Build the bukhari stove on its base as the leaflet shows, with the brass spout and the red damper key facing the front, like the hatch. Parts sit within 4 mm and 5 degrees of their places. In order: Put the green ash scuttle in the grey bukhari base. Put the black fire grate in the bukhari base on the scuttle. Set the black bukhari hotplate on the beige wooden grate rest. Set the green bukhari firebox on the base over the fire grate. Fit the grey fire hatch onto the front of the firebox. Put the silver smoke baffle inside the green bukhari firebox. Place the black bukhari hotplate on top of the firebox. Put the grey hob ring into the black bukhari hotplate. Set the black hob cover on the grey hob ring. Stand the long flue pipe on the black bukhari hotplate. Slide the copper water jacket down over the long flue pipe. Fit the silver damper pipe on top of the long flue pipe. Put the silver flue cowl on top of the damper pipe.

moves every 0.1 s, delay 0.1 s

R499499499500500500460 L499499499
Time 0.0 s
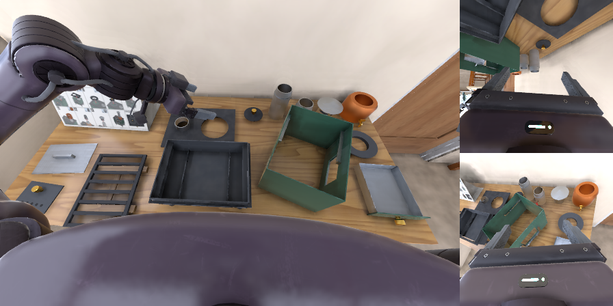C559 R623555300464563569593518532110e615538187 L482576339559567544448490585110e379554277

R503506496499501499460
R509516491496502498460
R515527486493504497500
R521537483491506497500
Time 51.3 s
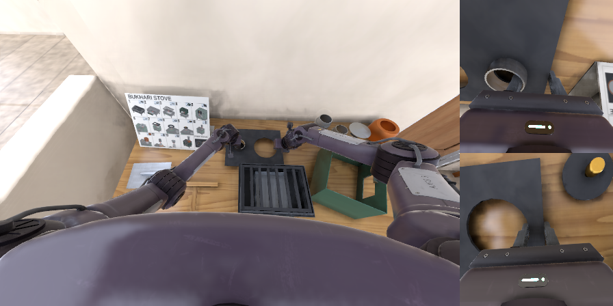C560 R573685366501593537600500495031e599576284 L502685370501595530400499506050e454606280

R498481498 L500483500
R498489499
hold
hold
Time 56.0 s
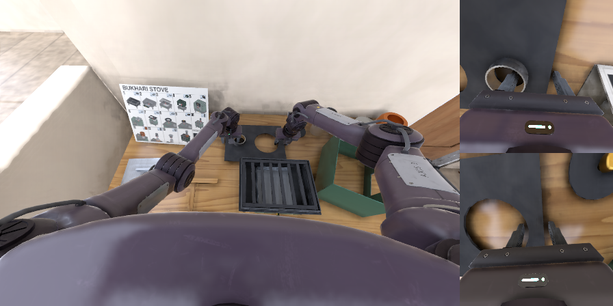C559 R573676367500599514600501494050e590571294 L502677371500600505400500506070e462596291

hold
R499499499500500500469 L499499498500500500468
hold
hold
hold
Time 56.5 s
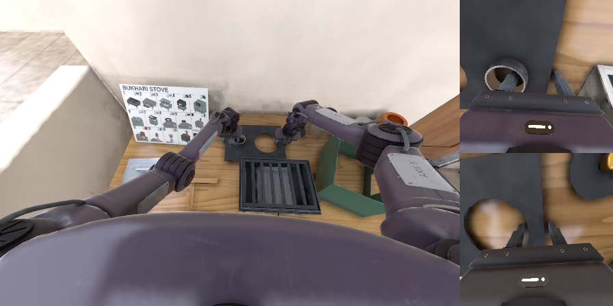C559 R572676367500599514600501495050e590571294 L502677371500600505400500506070e462596291

hold
hold
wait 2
R499498499 L501497498
R499496499 L501496498
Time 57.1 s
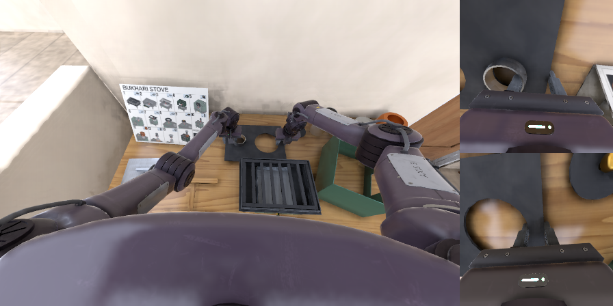C559 R573676367500599514600501495031e590571294 L501677371500600505400500505048e462596291

R499493499 L501492498
R499488499 L501488498
R499482499 L500482499
R498479498 L500479499
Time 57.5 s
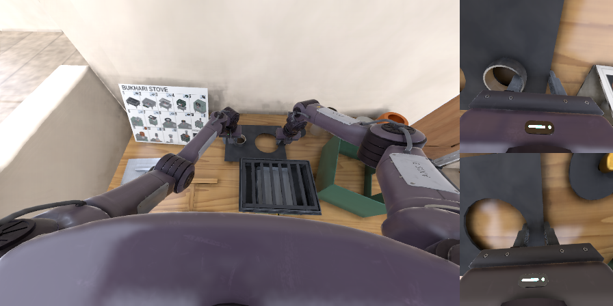C560 R573675366500599514600501495031e591570292 L501676369500600504400500506048e461597289

R498479498 L499481499
R498484499 L499482499
R498490499 L499486499
hold
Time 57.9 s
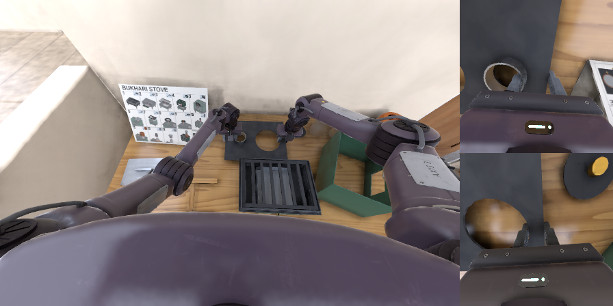C560 R572669366500599514600500495031e594567292 L501670370499600505400499506048e460598288

hold
R499495498
L500494498
R499493498 L500493498
R499489498e495494503 L500488498e503493502
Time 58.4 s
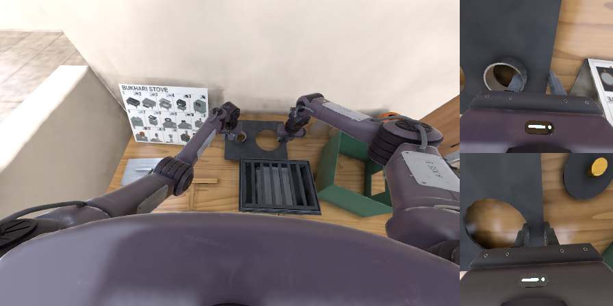C560 R573669366500599514600501495031e594567292 L501670370499600505400499506048e460598288

R498483498e495487503 L500482498e503485502
R498477498e495482503 L500475498e502478504
R498472498e496480503 L499471498e502476504
R498469498e497479502 L499468499e502476503
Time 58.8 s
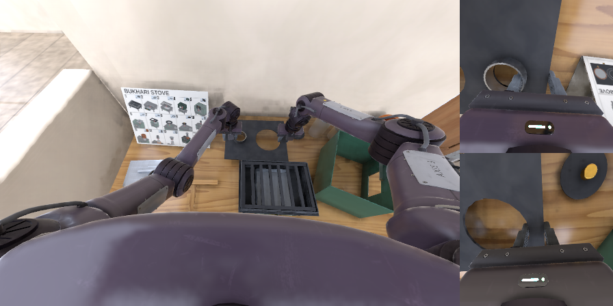C560 R573668366500599514600501495031e595567292 L501669370499600505400499506048e460600287

R498472498e496479503 L500471498e502476504
R499476498e495481503 L500474498e502476504
R498477498e494482503 L500475498e502476504
R498477498e494482503 L500476498e502475505
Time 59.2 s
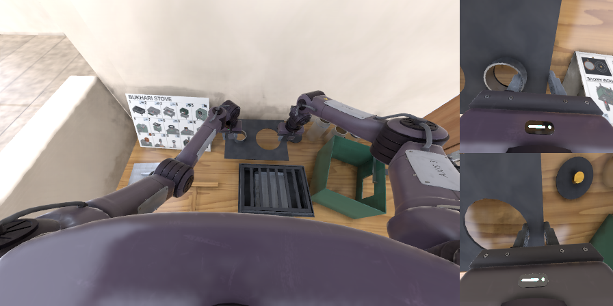C560 R573667366500599514600501495031e595567292 L501667370499600505400499506048e461600287

R498477497e494482503 L499476498e502475504
R498475498e495480503 L499473498e502475504
R498474498e495480503 L499473498e502475505
R498475498e495481503 L500474498e502475505
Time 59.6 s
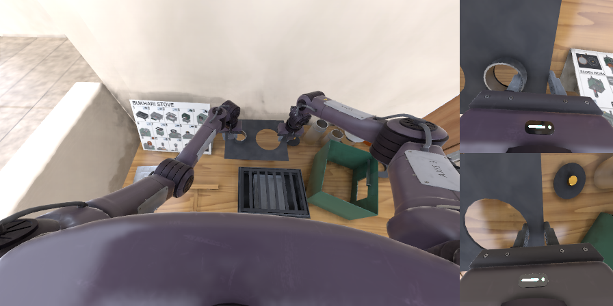C560 R573667366500599514600501495031e595567292 L501668370499600505400499506048e461600287

R498476497e495481503 L499475498e502476504
R498477498e494482503 L499476498e502475504
R498477498e494481503 L500475498e502474505
R498479497e494482503 L500477498e502474505
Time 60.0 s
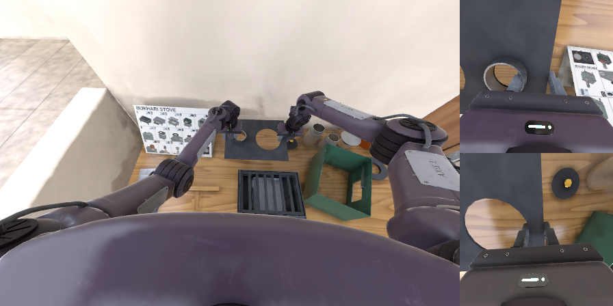C560 R573667366500599514600501495031e595567292 L501668369499600505400499506048e460600286

R498483497e493486503 L499481498e502477505
R498490497 Le502484506
R498494498
hold
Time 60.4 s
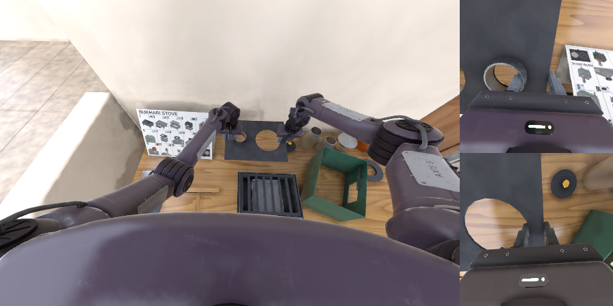C560 R572669366500599514600501495031e594567292 L501670370499600505400499506048e460599287

hold
hold
hold
B497496506
L500493498 B491488520
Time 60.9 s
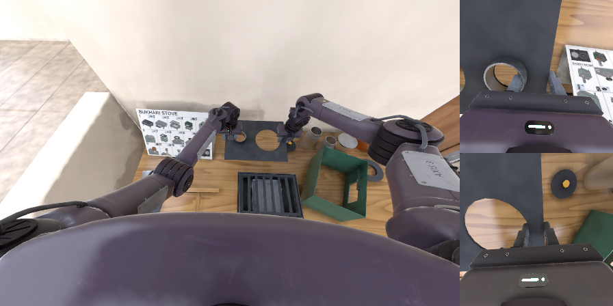C560 R572669366500599514600501495031e594567292 L501670369499600505400499506048e460599287

B484477536
B479468549
B474462559
B472458565
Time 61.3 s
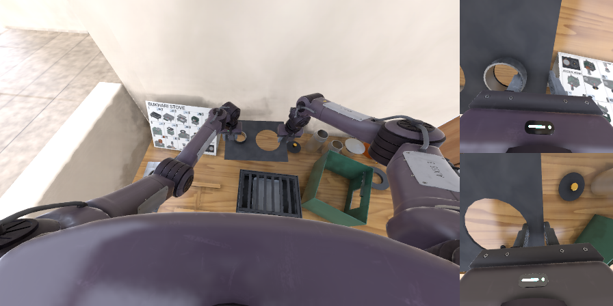C560 R573669365500599514600500495031e596566290 L502670369499600505400499506048e461599286

B471456568
B472457566
B474461560
B479468550
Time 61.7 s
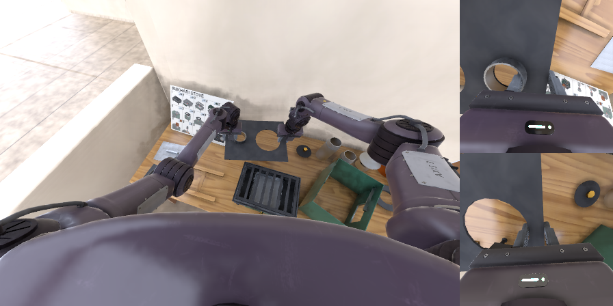C559 R573669366500599514600501495031e594567292 L501669370499600505400499506048e461599288

B484477537
B490486523
B497495510
B500498508
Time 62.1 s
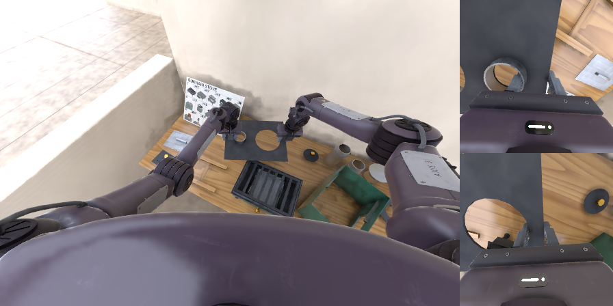C559 R572669367500599514600501495031e593567293 L501669370499600505400499506048e460599288

B499497517
B497494529
B497492540
B496490549
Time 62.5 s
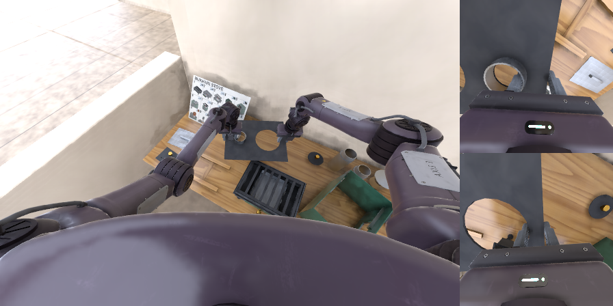C560 R572669366500599513600501495031e594567291 L501670369499600505400499506048e461599286

B495488557
B495486565
B495485571
B495485574
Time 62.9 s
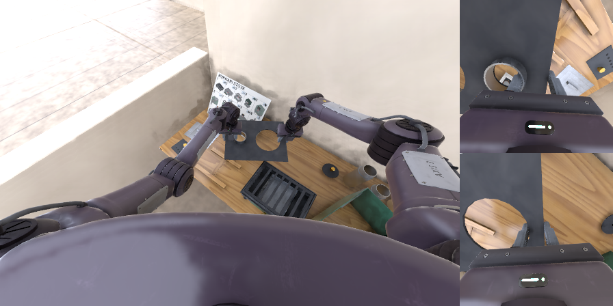C560 R573669366500599514600501495031e594567292 L501670370499600505400499506048e460599287

B494484576
B494484576
B494484575
B495485571
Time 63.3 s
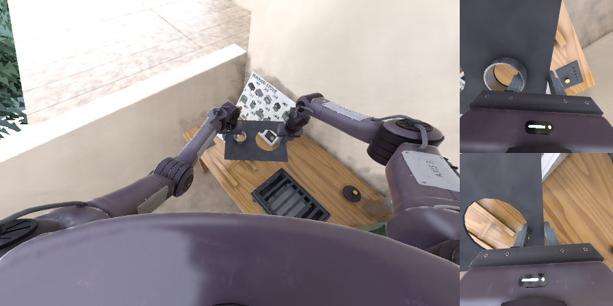C560 R573669366500599514600501495031e594567292 L501670369499600505400499506048e460599287

B495486567
B496487561
B496489554
B496491545
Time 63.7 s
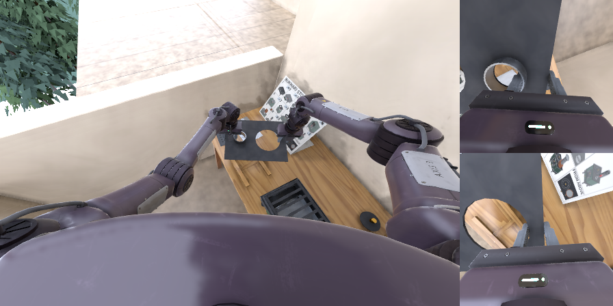C560 R573669366500599514600501495031e594567292 L501670370499600505400499506048e460599287

B497493535
B498495525
B499497514
hold
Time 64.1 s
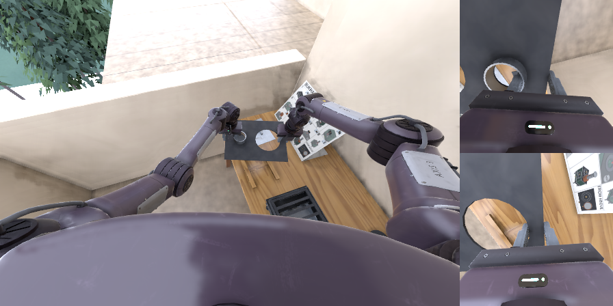C560 R573669366500599514600501495031e594567292 L501669370499600505400499506048e461599287

hold
hold
hold
hold
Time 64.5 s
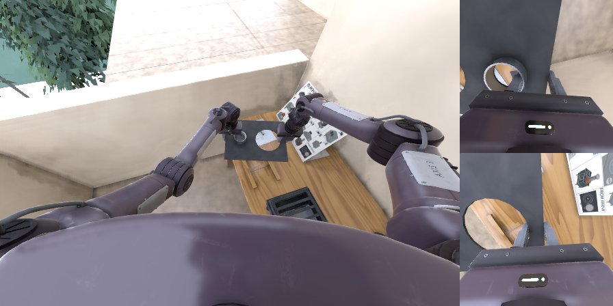C560 R573669366500599514600501495031e594567292 L501670369499600505400499506048e460599287

R499496497 L498495497500500500500
R499501497e495506503 L498500497e502501505
R499508498e495514503 L499508497e502509504
R499514498e494520503 L499514497e502514504
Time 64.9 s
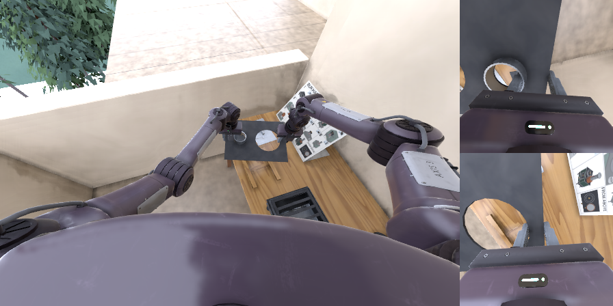C560 R572669366500599514600501495031e594566292 L501670370499600505400498506048e460598287

R499518498e493522503 L499519498e502514506
R499520498e493523503 L499520498e502514506
R499517498e494522503 L498516497e502515505
R499513497e495520503 L498513497e502515505
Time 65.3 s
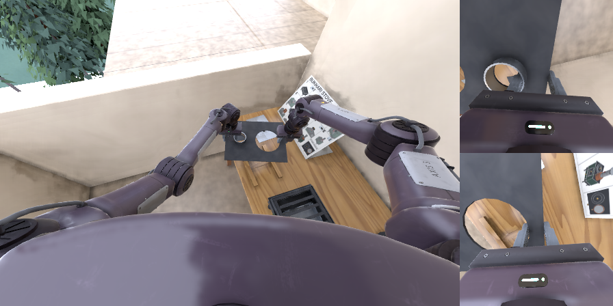C560 R573671366500599514600501495031e593566292 L501671369499600505400498506048e461597287

R499512497e496519503 L499512497e502515505
R499514497e495520503 L499514497e502515505
R499515498e494521503 L499515498e502515505
R499516498e494521503 L499515498e502515505
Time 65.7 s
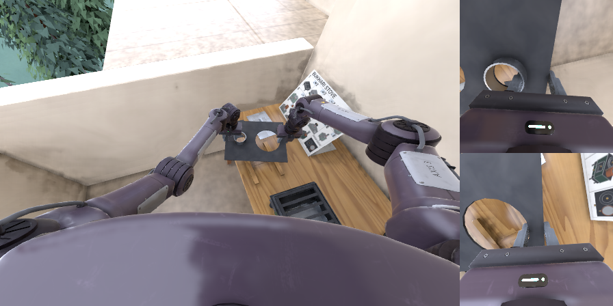C560 R573670366500599514600501495031e594566292 L501671370499600505400498506048e461597287

R499515498e495521503 L499514498e502515505
R499512498e496520502 L499512498e502516504
R499507498e498517502 L498507498e501516503
R499500498e496510503 L499500497e501506504
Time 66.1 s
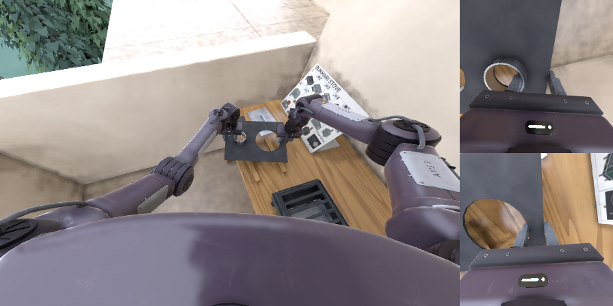C560 R573670366500599514600501495031e594566292 L501670369499600505400498506048e461597287

Le502497505
L499494498
hold
hold
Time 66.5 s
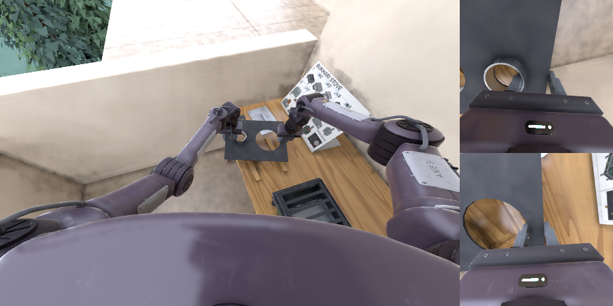C560 R573669366500599514600501495031e594567292 L501669370499600505400498506048e460599287

hold
hold
Le498489512
Le497485516
Le498484516
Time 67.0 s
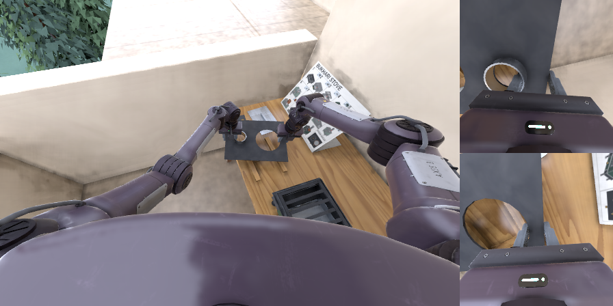C560 R573669366500599514600501495031e594567292 L501669370499600505400498506048e460597289

Le499482516
Le500480517
R500495497500499500500 L499495494500499499500e501484514
R502496496500496500500 L501496486499496499500e500496504
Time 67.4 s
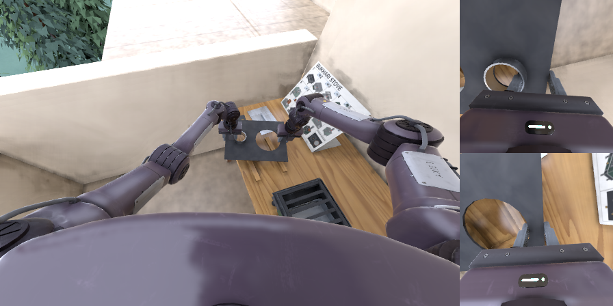C560 R573669366500599514600501495031e594567292 L501670369499600505400498506048e458592294

R504497494499494500500 L504497479498494499500
R506498493499493500500 L506498475498493499500
R506498493499493499500 L506499475498493499500
R505498494498493499500 L505499475497493499500
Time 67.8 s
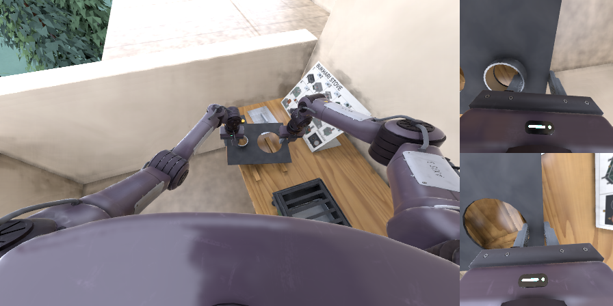C560 R575670364499599511600500505031e595566292 L504671361499600503400499496048e457596291

R504499494498493499500 L505499476497493499500
R505500494499494499500 L506500476498493499500
R505501494499494499500 L506501476498493499500
R505502494499494499500 L506502477498493499500
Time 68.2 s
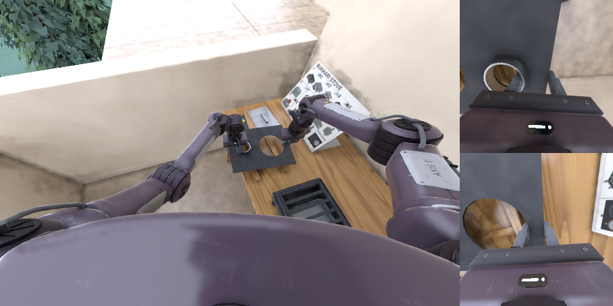C560 R577672362499600508599500516031e594566292 L507673351499600499401499485048e458602284

R504502494499494499500 L506503478498494499500
R504503494499494499500 L505504479497494499500
R503503495499495499500 L505503480498494499500
R503503495499495499500 L504503481498495499500
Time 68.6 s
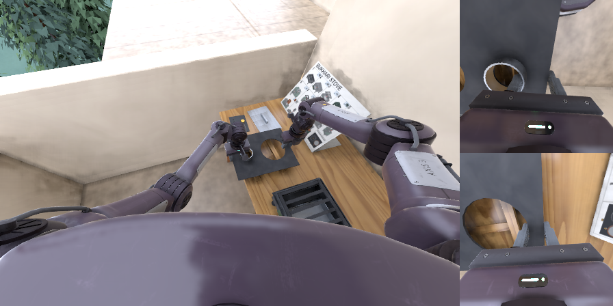C560 R579675361499600505596500526031e592567293 L510676342500600496403499475048e459606278

R502501496500497499500 L503501486498496499500
L501498493
R501495499501500500500
hold
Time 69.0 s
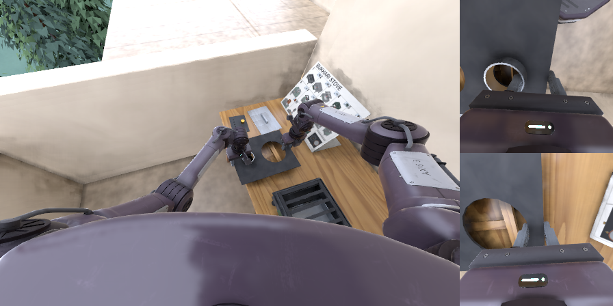C560 R579677360499600503595500531031e591568294 L511678338501600495405499470048e459608275

hold
R500496499 L498496498
R500498498500501500500 L498498498
R501500497 L498500498
R501501498 L498501498
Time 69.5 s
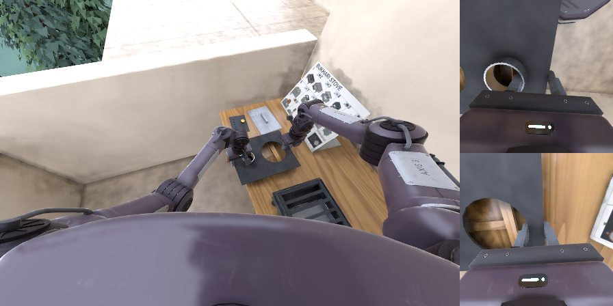C560 R579678360499600503595500531031e590569294 L511679338501600494405499470048e459608275

R501501498 L498501498
R501500499 L498501499
R500498499 L498500499
R500497499
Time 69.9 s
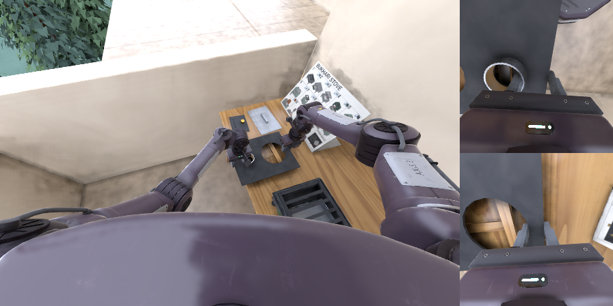C560 R579680359498600502595501531031e589570294 L512681338500600494405499470048e459608276

hold
hold
R499495498501500500500 L499495499500500500500
hold
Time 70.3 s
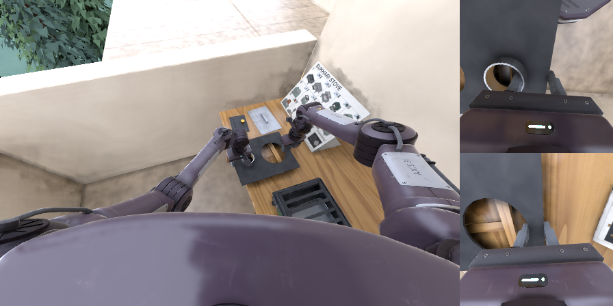C559 R580680360498600503595501531031e588571295 L512681338500600494405499470048e459608276

hold
hold
R499494497 L499494498
hold
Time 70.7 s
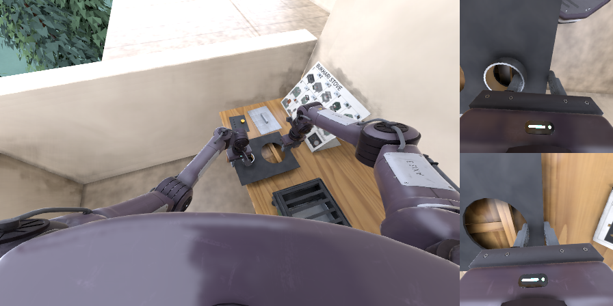C560 R579680359498600503595501531031e589570294 L512681338500600494405498470048e459608276

hold
L499495499
hold
R499498499500500500519 L499499499500500500522
hold
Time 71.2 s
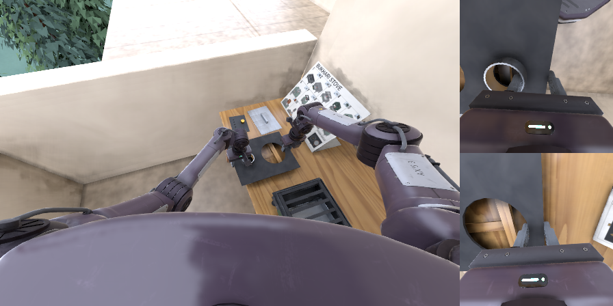C560 R580680359498600503595501531031e590570294 L512681338500600494405499470048e459608276

hold
hold
hold
hold
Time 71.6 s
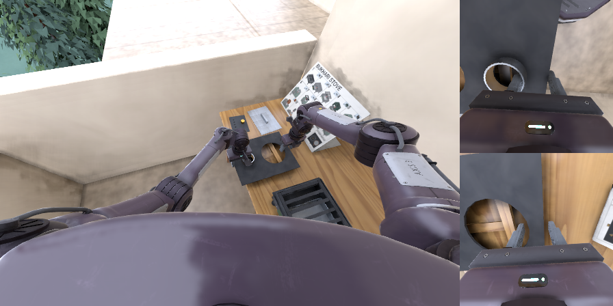C559 R580680360498600503595501531050e589571295 L512681338500600495405498470048e459608277

R499499497
hold
hold
hold
hold
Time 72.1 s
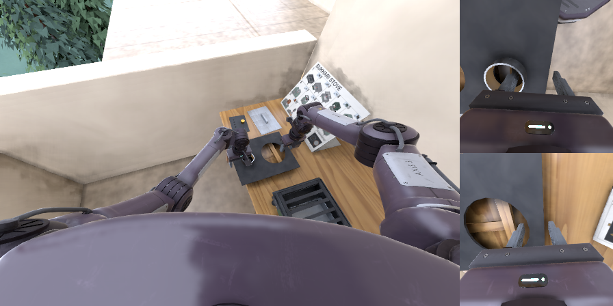C559 R580680360498600503595501531050e589571295 L512681338500600494405498470070e459608277

hold
L499499499500500499500e499497506
Le497492514
Le496487520
Le496485521
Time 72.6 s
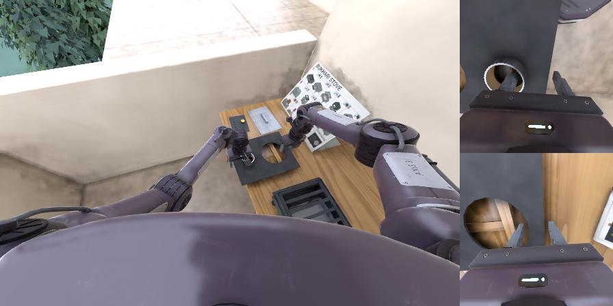C559 R580680360498600503595501531050e589571295 L512681338501600494405499470070e459606279

L499498499e497484521
Le497483521
Le497483520
Le498483518
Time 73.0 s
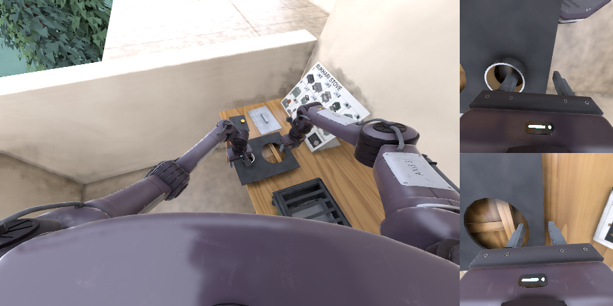C559 R580680360498600503595501531050e589571295 L512681338501600495405499470070e457600288

Le499482517
Le500482516
Le501482515
Le502482513
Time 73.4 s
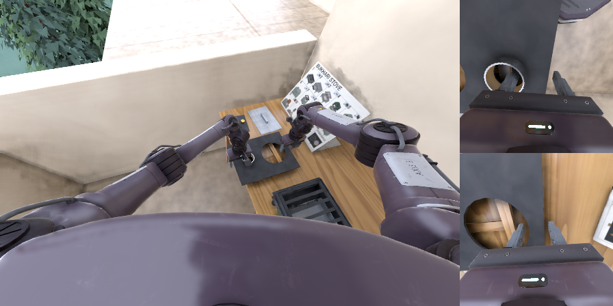C559 R580680360498600503595501531050e589570295 L512681338501600494405499470070e455594295

Le503483511
Le504483511
Le504482511
Le505482510
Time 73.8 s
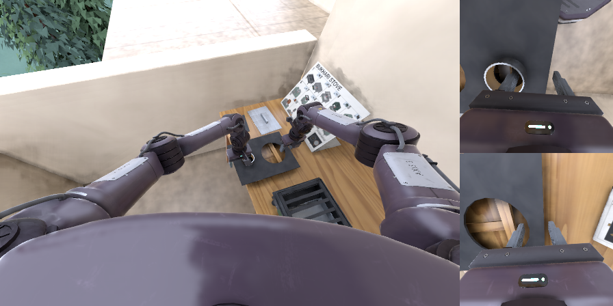C559 R580680360498600503595501531050e589571295 L512681338501600494405499470070e455587300

Le506482509
Le507482508
hold
hold
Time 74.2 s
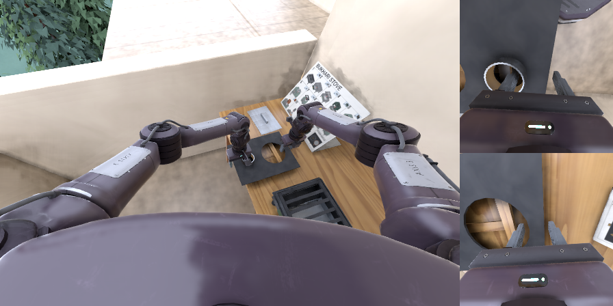C559 R580680360498600503595501531050e589570295 L512681338501600494405499470070e456579304

hold
hold
R500487499500500499500 L498496498504500501500
R500475499 L498492499508500502500e490496503
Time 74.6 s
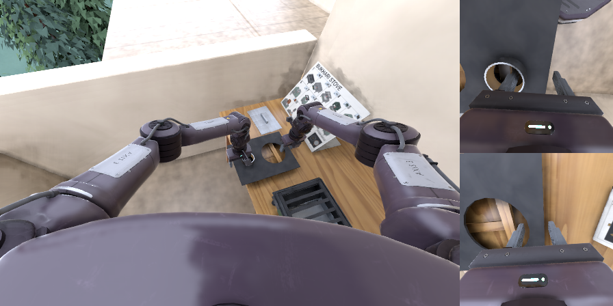C559 R580679360498600503595501531050e589570295 L512680338501600495405499470070e457578305

R501463500500499500500 L498487500511499503500e490491505
R502457500502497501490 L499483499513499503500e489492505
R505455504505493503500 L499481498514500504500
R508457507508489506500 L499479498514500504470
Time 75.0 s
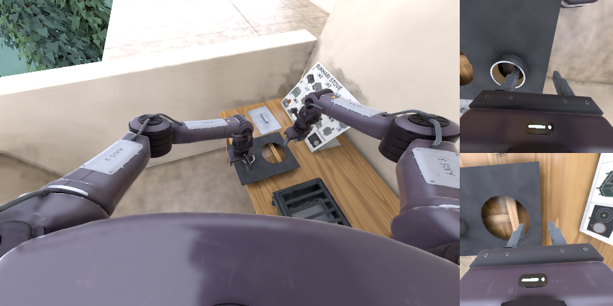C559 R581663361498600506594500534050e598562293 L512674338496599513405501469070e451575307

R509459509510487507500 L499473494512499504500
R510460509511487507500 L499466489510497504500
R509461509511488506500 L498461483506496502500e505476508
R508463509511488505500 L497457478502495501500e507463511
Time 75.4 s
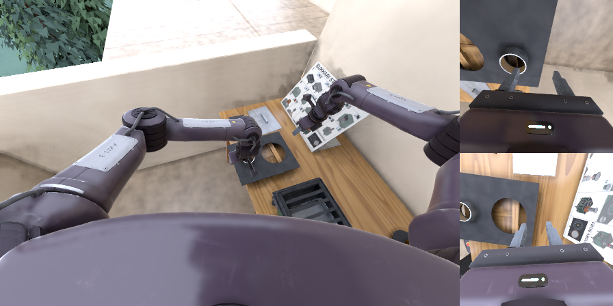C559 R585645365486597520585502552040e610554284 L512661335491595529406501467070e449572309

R506470507509491504500 L497456476500494501500e509456510
R504479504506494503500 L497456476500494501500e512453507
R501489501503497501500 L497455476500494502500e514450504
Re499500503 L497455476500494502500e515448499
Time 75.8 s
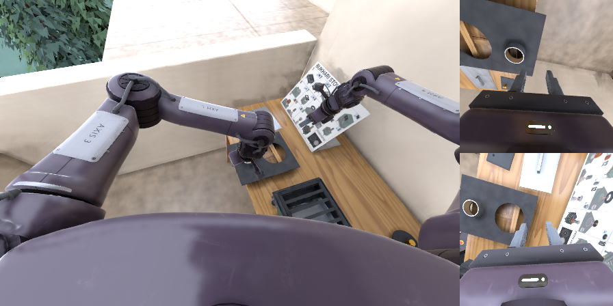C559 R588634368478593529578500562040e616549277 L510642325487594531409501459040e451553313

R499499500 L497455476500494501500e514447495
L497458480500493501500e511451492
L502471496500493501500e512463491
R499500498 L506488514500494501500e515477491
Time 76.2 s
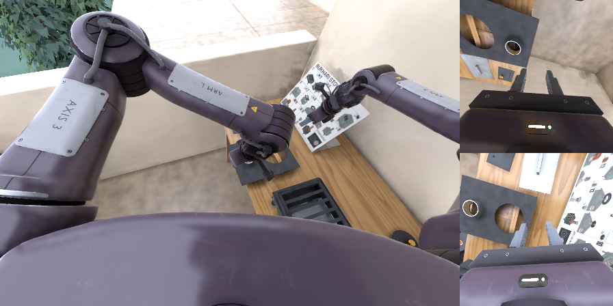C559 R588634369478593529578499562040e616549277 L510624317483594531413501450040e457530311

L505505530500494501500e518486492
L503518539500494501500e521492492
L502522541501494500500e519504496
L501521537502495500500e512519502
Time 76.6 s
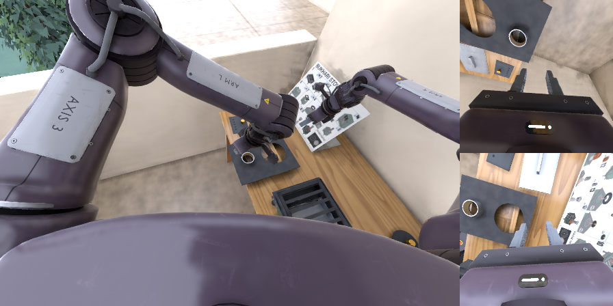C559 R588634369478593529578499562040e616549277 L512627331479593529418499442040e464522307

L500517528501497500500e508521503
L499512519501498500500e506517502
L499505509e504510501
L500501501e502504500
